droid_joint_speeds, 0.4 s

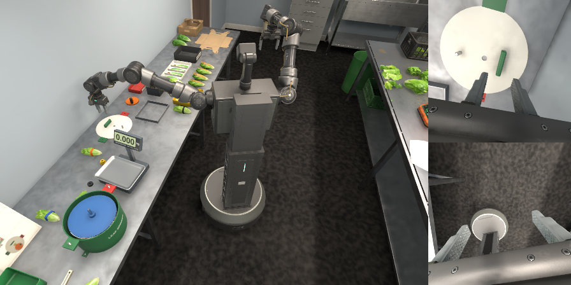R joints 144 11 -146 66 -84 63 121, 565 -285 362, 0 0 -100, 0 -100 0, 110. L joints -31 120 -58 52 5 64 88, 250 878 122, -1 -1 -100, 38 93 -1, 42. Torso joints 637. Base. Camera -1056 322 1146, 68 -10 -73, -12 -99 2

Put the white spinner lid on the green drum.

[0.00, 0.01, 0.00, 0.00, 0.00, 0.00, 0.00, 0.00, -0.17, -0.11, 0.15, -0.01, -0.02, -0.13, -0.01, 0.62, 0.000, 0.000, 0.000, 0.000]
